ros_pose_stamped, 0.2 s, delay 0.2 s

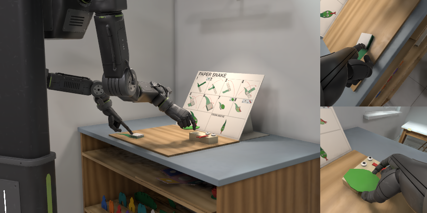R 500 -313 65, 48 -17 -86, -31 -95 1, 29, tips 13 12 104, 13 69 105, 5 38 53, -9 36 47, -18 35 42. L 430 3 24, -19 18 -96, -67 70 26, 0, tips 22 -70 73, 23 -124 78, 4 -34 53, -8 -32 49, -20 -31 45. Base. Camera -969 -843 381, 90 40 -15, 40 -92 -1
right_pose: {position: {x: 0.5002, y: -0.3132, z: 0.0653}, orientation: {x: 0.952, y: -0.150, z: 0.261, w: 0.047}}
right_gripper: {position: 0.0288}
right_thumb: {thumb_x: 0.0130, thumb_y: 0.0117, thumb_z: 0.1045}
right_index: {index_x: 0.0131, index_y: 0.0687, index_z: 0.1051}
right_middle: {middle_x: 0.0051, middle_y: 0.0376, middle_z: 0.0531}
right_ring: {ring_x: -0.0087, ring_y: 0.0357, ring_z: 0.0469}
right_little: {little_x: -0.0185, little_y: 0.0352, little_z: 0.0424}
left_pose: {position: {x: 0.4305, y: 0.0031, z: 0.0240}, orientation: {x: 0.370, y: -0.919, z: -0.122, w: 0.052}}
left_gripper: {position: 0.0000}
left_thumb: {thumb_x: 0.0222, thumb_y: -0.0702, thumb_z: 0.0733}
left_index: {index_x: 0.0228, index_y: -0.1235, index_z: 0.0776}
left_middle: {middle_x: 0.0042, middle_y: -0.0342, middle_z: 0.0534}
left_ring: {ring_x: -0.0079, ring_y: -0.0317, ring_z: 0.0491}
left_little: {little_x: -0.0196, little_y: -0.0311, little_z: 0.0454}
base: {forward: 0.0000, left: 0.0000, turn_left: 0.000}

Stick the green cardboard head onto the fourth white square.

right_pose: {position: {x: 0.4912, y: -0.2506, z: 0.0756}, orientation: {x: 0.958, y: 0.104, z: 0.267, w: -0.024}}
right_gripper: {position: 0.0149}
right_thumb: {thumb_x: 0.0128, thumb_y: 0.0146, thumb_z: 0.1047}
right_index: {index_x: 0.0125, index_y: 0.0654, index_z: 0.1052}
right_middle: {middle_x: 0.0051, middle_y: 0.0371, middle_z: 0.0567}
right_ring: {ring_x: -0.0086, ring_y: 0.0351, ring_z: 0.0496}
right_little: {little_x: -0.0174, little_y: 0.0341, little_z: 0.0453}
left_pose: {position: {x: 0.4297, y: 0.0033, z: 0.0222}, orientation: {x: 0.371, y: -0.918, z: -0.128, w: 0.055}}
left_thumb: {thumb_x: 0.0226, thumb_y: -0.0702, thumb_z: 0.0734}
left_index: {index_x: 0.0221, index_y: -0.1214, index_z: 0.0813}
left_middle: {middle_x: 0.0042, middle_y: -0.0342, middle_z: 0.0533}
left_ring: {ring_x: -0.0079, ring_y: -0.0317, ring_z: 0.0490}
base: {forward: 0.0001, left: 0.0000, turn_left: 0.000}
